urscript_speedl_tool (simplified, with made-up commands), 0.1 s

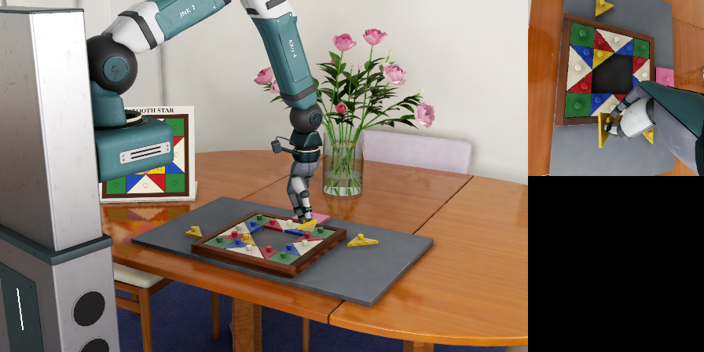R 92 527 1415, 20 80 -57, -24 60 76, 4, tips 15 33 124, 16 59 125, 6 44 69. Base. Camera 1338, 0 29 96, 100 1 0

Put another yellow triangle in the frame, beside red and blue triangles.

speedl(in_tool([0.043, 0.064, -0.046, 0.05, -0.38, -1.85]), a=5)
rq_move(255)
set_thumb([0.000, 0.000, 0.000])
set_index([0.000, 0.000, 0.000])
set_middle([0.000, 0.000, 0.000])
set_base([0.000, 0.000, 0.00])
